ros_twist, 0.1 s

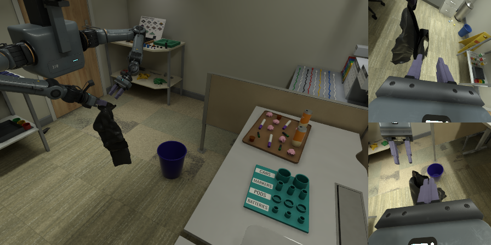R 399 -49 972, 13 81 -57, 99 -16 0, 2. L 329 100 940, -19 -78 -60, -97 5 24, 38. Base. Camera 1275 -808 1581, -37 75 -56, 88 46 4

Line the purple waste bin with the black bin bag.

right_twist: {linear: {x: 0.000, y: 0.000, z: 0.000}, angular: {x: 0.00, y: 0.00, z: 0.00}}
right_gripper: {position: 0.000}
left_twist: {linear: {x: -0.041, y: -0.113, z: -0.066}, angular: {x: 0.07, y: 0.11, z: -0.03}}
left_gripper: {position: 0.038}
cmd_vel: {linear: {x: 0.000, y: 0.000}, angular: {z: 0.00}}
